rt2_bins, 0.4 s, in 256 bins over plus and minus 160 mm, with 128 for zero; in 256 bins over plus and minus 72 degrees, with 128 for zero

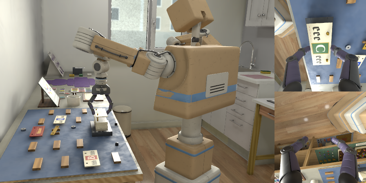R 377 -261 151, 0 0 -100, -71 70 0, 68, tips 0 -43 146, 0 42 147. L 343 316 110, 0 0 -100, 51 86 0, 53, tips 0 36 146, 0 -34 146. Base. Camera -708 1072 518, 70 -68 -22, -69 -73 3

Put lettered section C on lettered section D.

0 128 128 128 128 128 128 116 128 128 128 128 128 128 128 128 111 128 128 128 177 128 132 129 128 123 129 128 128 128
